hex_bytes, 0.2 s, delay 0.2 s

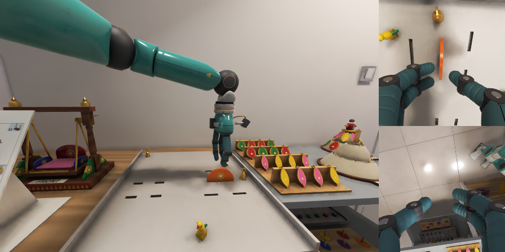R 466 -41 -207, 0 100 2, -100 0 9, 29, tips 0 -24 145, 12 23 146, -12 23 147. L 105 186 383, 0 100 -1, 5 -1 -100, 20, tips 0 19 145, 12 -18 146, -12 -18 147. Base. Head 46 11. Camera 287, 0 20 98, 100 0 0

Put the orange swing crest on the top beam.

800800800800800800C388008008008008008008008008008037FF90880E8007FFD6D800800800800800800800800800800800800800800
